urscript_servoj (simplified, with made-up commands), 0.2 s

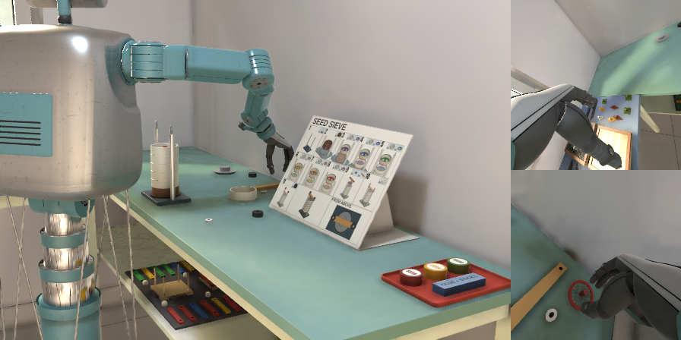R joints 94 51 -122 77 51 -52 97, 578 -454 845, 0 0 -100, 70 -71 0, 38, tips 15 20 124, 24 73 125, 7 73 125. L joints 119 94 -95 127 79 -74 35, 410 400 1099, 0 0 -100, -100 0 0, 96, tips 15 12 123, 24 -106 124, 7 -106 125. Torso joints 318. Base. Camera -1346 -927 1273, 94 27 -21, 28 -96 0
right: servoj([1.6414, 0.8906, -2.1314, 1.3392, 0.8964, -0.9044, 1.6943])
right: rq_move(154)
right: set_thumb([0.015, 0.020, 0.124])
right: set_index([0.024, 0.073, 0.125])
right: set_middle([0.007, 0.073, 0.125])
left: servoj([2.0802, 1.6431, -1.6494, 2.2240, 1.3777, -1.2968, 0.6050])
left: rq_move(0)
left: set_thumb([0.015, 0.012, 0.123])
left: set_index([0.024, -0.106, 0.124])
left: set_middle([0.007, -0.106, 0.125])
set_torso([0.318])
set_base([0.000, 0.000, 0.0000])

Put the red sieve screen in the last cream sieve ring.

right: servoj([1.5892, 0.8458, -2.1503, 1.1854, 0.9416, -0.7975, 1.6433])
right: rq_move(155)
right: set_middle([0.007, 0.074, 0.125])
left: servoj([2.0773, 1.6428, -1.6525, 2.2239, 1.3746, -1.2931, 0.6059])
set_torso([0.319])
